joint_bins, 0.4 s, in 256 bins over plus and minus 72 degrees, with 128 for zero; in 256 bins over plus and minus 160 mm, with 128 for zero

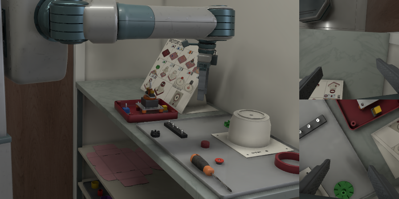R joints 91 24 -100 80 -87 81 -74, 695 -129 119, -1 0 -100, 77 64 0, 90. L joints 106 62 -98 95 98 -96 33, 595 446 267, 0 0 -100, 0 100 0, 128. Torso joints 772. Base. Camera -430 -1273 554, 58 76 -28, 81 -59 5

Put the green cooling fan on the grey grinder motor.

125 129 129 113 128 127 84 179 128 128 128 128 128 128 128 255 128 128 128 128
